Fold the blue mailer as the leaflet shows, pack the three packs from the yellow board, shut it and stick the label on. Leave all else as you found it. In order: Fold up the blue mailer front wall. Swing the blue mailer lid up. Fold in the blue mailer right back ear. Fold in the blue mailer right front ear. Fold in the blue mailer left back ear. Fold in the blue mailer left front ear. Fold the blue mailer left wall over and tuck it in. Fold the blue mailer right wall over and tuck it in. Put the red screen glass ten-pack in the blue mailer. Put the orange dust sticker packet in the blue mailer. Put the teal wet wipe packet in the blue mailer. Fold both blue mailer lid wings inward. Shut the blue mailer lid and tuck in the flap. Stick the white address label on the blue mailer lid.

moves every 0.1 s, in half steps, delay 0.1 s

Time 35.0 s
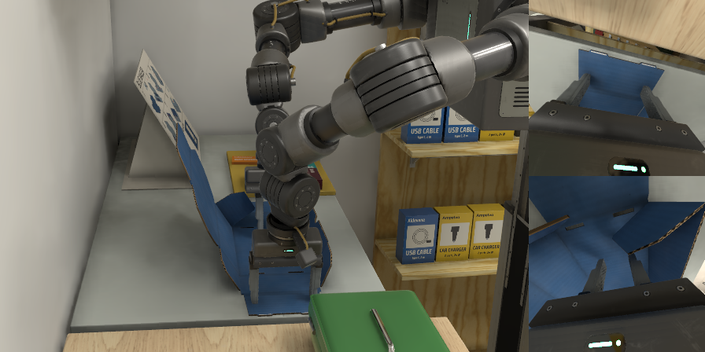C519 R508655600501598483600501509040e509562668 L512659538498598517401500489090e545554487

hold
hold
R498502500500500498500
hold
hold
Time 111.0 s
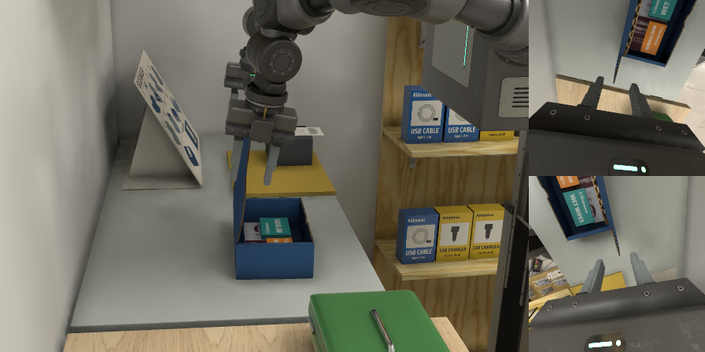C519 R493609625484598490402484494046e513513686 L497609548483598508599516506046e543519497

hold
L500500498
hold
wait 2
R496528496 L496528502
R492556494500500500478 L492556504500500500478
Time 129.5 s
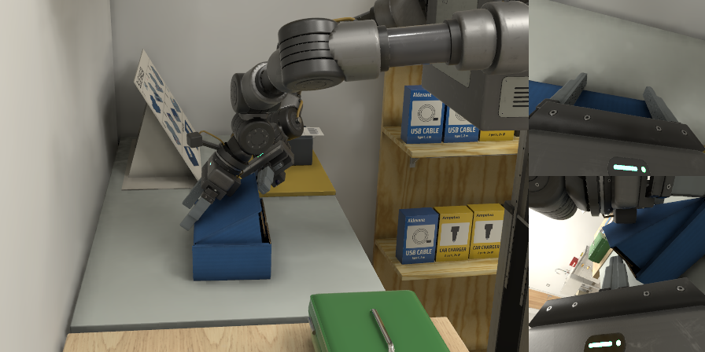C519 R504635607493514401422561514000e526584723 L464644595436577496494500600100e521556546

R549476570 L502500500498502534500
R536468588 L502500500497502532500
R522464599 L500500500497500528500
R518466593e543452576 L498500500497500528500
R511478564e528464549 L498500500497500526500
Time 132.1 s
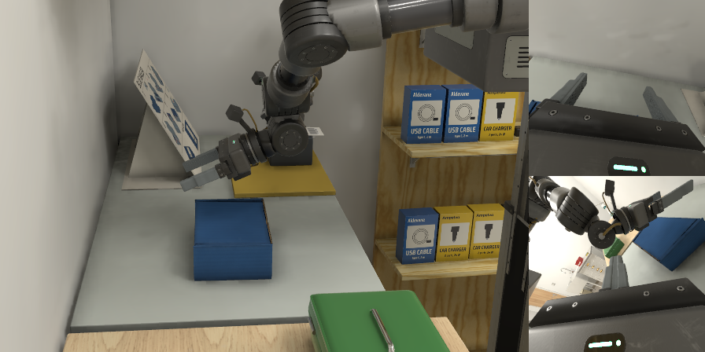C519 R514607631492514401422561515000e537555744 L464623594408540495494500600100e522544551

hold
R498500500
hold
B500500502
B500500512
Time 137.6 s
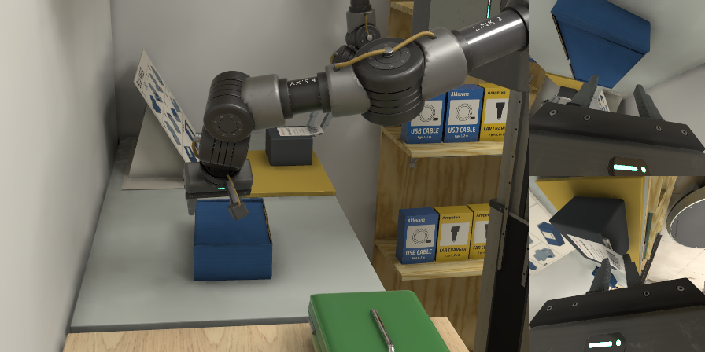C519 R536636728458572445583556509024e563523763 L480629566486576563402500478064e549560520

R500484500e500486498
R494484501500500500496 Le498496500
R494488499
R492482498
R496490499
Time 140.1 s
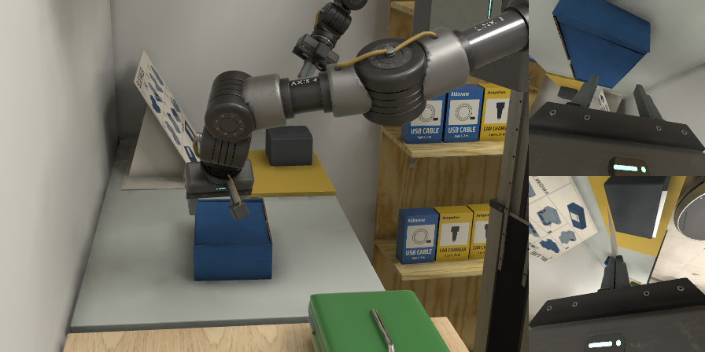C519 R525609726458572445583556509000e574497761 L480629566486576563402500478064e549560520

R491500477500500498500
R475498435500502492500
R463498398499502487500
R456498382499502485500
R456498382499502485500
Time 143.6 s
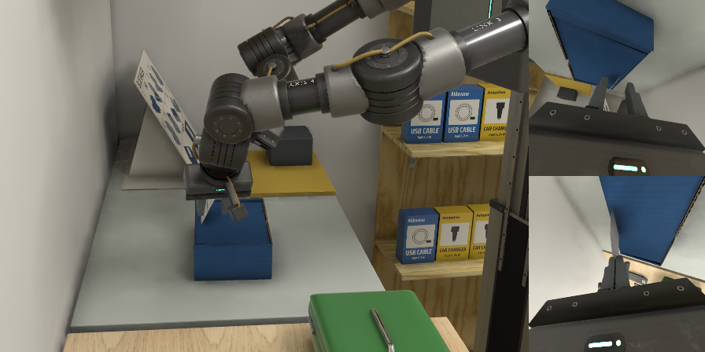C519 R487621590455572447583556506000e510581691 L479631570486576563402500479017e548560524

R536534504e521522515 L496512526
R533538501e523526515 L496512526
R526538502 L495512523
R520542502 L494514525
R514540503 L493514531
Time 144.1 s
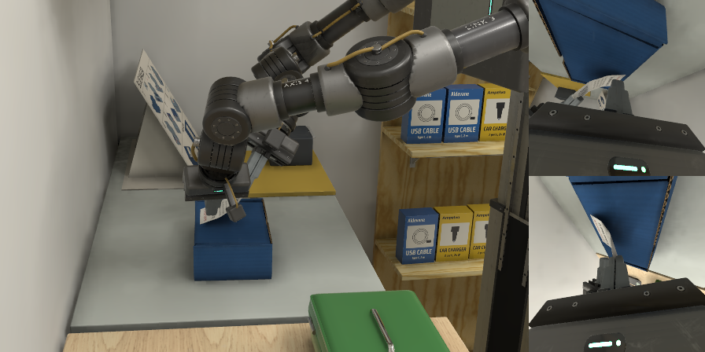C519 R494630591455572447583556506000e516587694 L478634576486576563402500478000e546560530

R510528502 L493524552
L493532570e489502579
L495540558e492506572
L497536530e498510547
L499524506e502508521
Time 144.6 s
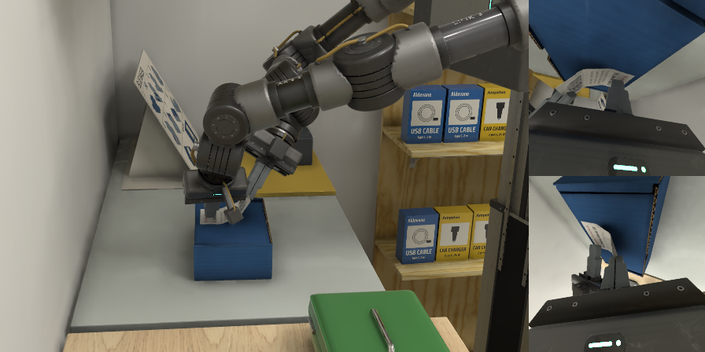C519 R495633591455572447583556506000e518589695 L477641588486576563402500479000e544561545

Le503508507
hold
hold
hold
R498502500500500500500
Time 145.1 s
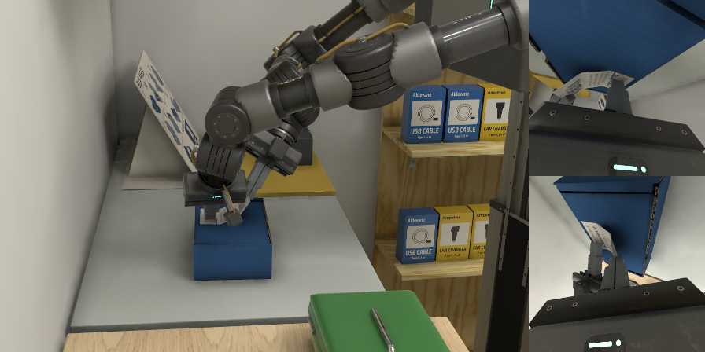C519 R495633591455572447582556506000e518589695 L477641588486576564402500479000e544561545

hold
hold
hold
R498500500500500498514
hold
R498498498498500498500
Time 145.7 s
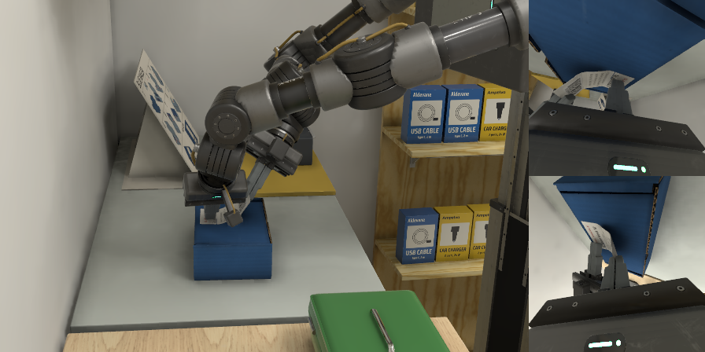C519 R495633591455572447582556506012e518589695 L477641588486576564402499479000e544561545

R501500496
R498500498
hold
hold
R503494507
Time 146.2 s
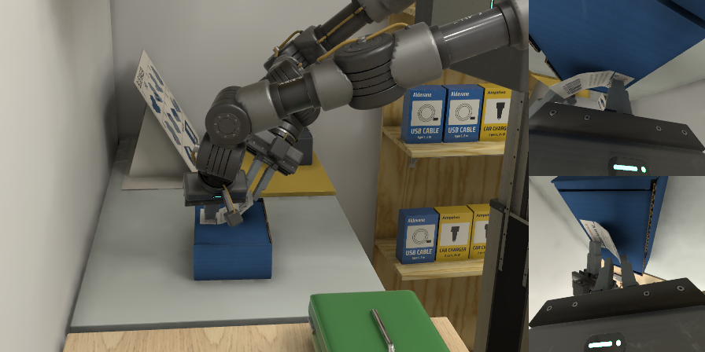C519 R495633591455572447583556506014e518589695 L477641588486576564402499479000e544561545

R511482515
R523472526
R532470534
R542468542
R550466552500500500516 L502514500498500498528
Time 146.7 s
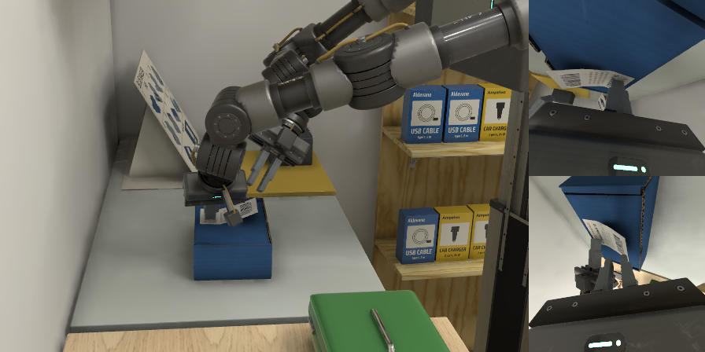C519 R500628596455572447583556506014e517587699 L477641588486576564402499479000e544561545

R540468560 L512502503495504497500e502500474
R520476568 L525482506491510496500e506496438
R501484570 L549476509482512496500e519512406
R498486567 L569476511476508497500e528528408
R499484567 L574492510474502496500e531536433
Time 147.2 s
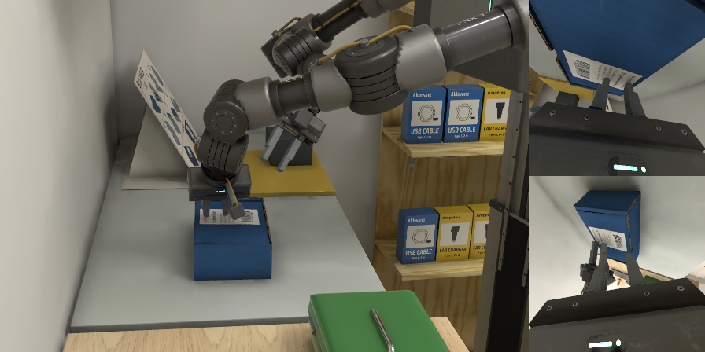C519 R506622611455572447583556506030e518580712 L483638589491581558401501484028e547563532

R501482568 L552508507482500498500
R501482572 L526524504
R496484575 L508534502
R494484572 L500530500
R496482573
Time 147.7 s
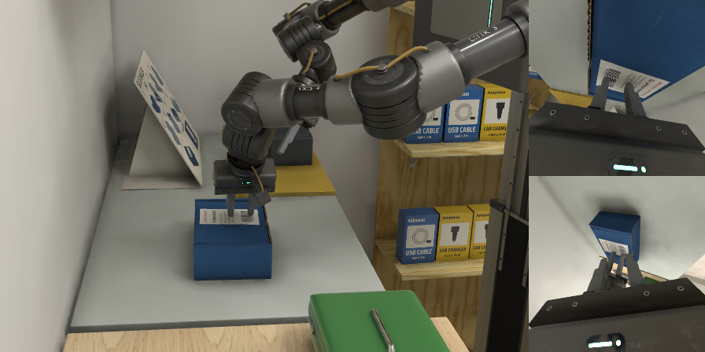C519 R506617627455572447583556506030e526571731 L492641590492586550401500484028e550568528

R499484559 L502514498498500500500
R497492534
hold
hold
hold
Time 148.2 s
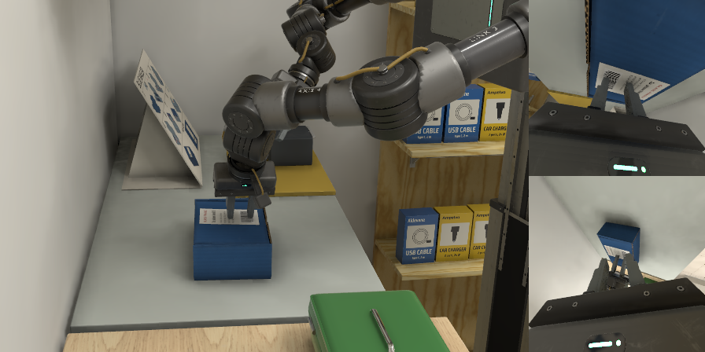C519 R507615637455572447583556506030e531566739 L492641590491587549401499484028e550568528

R498500500
hold
R496502501
R496502501
R496502501
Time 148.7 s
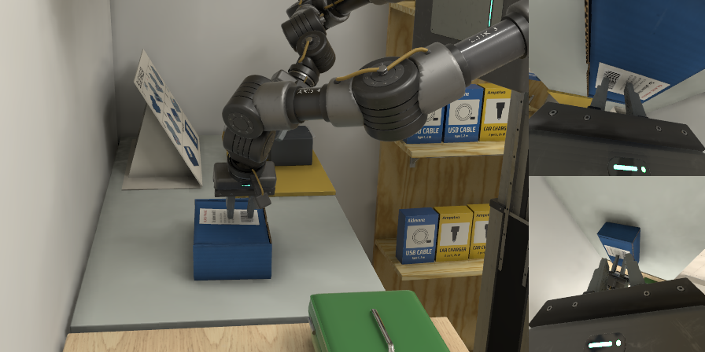C519 R506615637455572447583556506030e532565740 L492641590491586549401499484028e550568528

hold
hold
L505478477498500498512
L510444453495500497500
R498500500 L513424421491500496500
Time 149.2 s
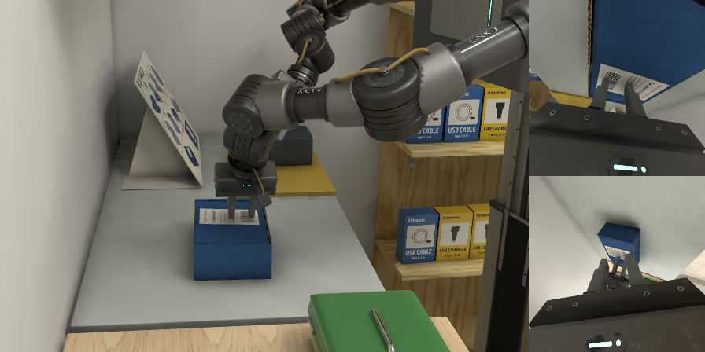C519 R506615637455572447583556506030e532565740 L492638587491587548401499484032e551567524

L522432402486500497500e509448424
L528442390486500497500e511434414
L528446391484502497500e512418417
L527448389484502497500e514406419
L525452397484500497500e515414432
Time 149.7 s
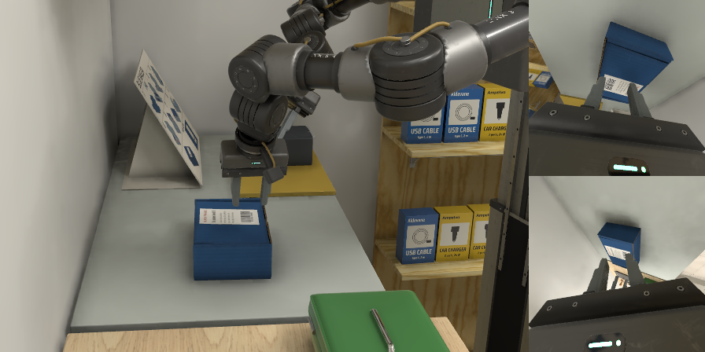C519 R506615637455572447583556506030e532565740 L498624563493592538401499484040e553551505

L517468430e512444456
L509484467497500497500
hold
hold
hold
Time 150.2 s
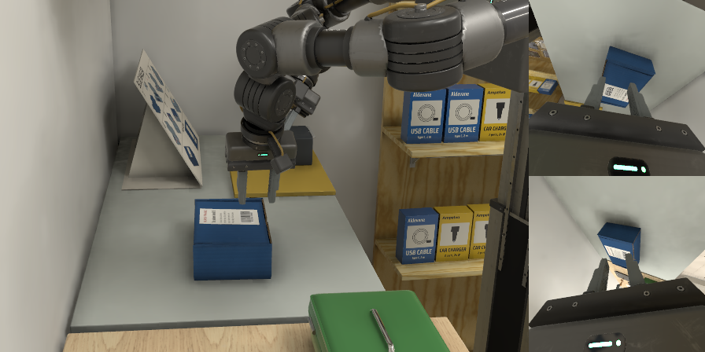C519 R506615637455572447583556506030e532565740 L500619553494594534401500484040e555544499

hold
hold
hold
hold
hold
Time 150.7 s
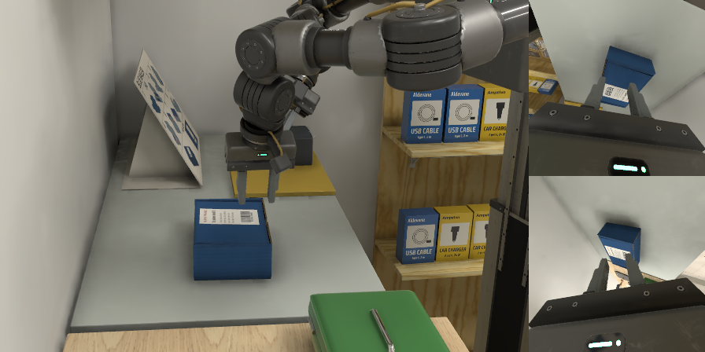C519 R506615637455572447583556506030e532565740 L500619553495594534401500484040e555544499

hold
hold
hold
hold
hold
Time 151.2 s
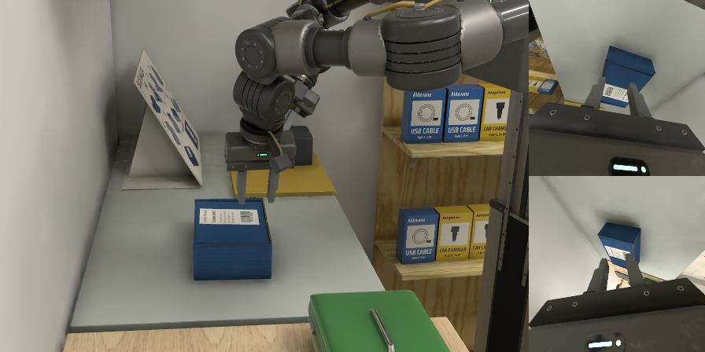C519 R506615637455572447583556506030e532565740 L500619553495594534401500484040e555544499

hold
hold
hold
hold
hold
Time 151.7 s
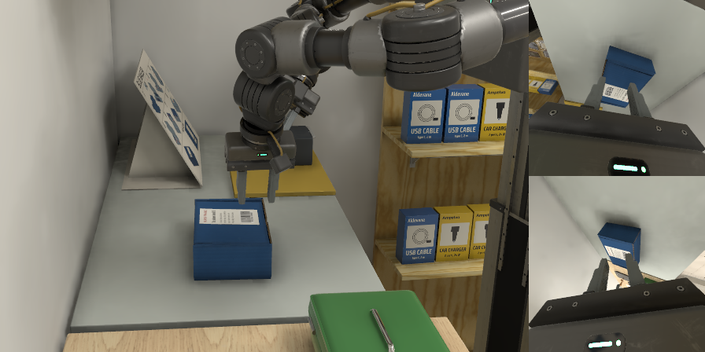C519 R506615637455572447583556506030e532565740 L500619553495594534401500484040e555544499

done
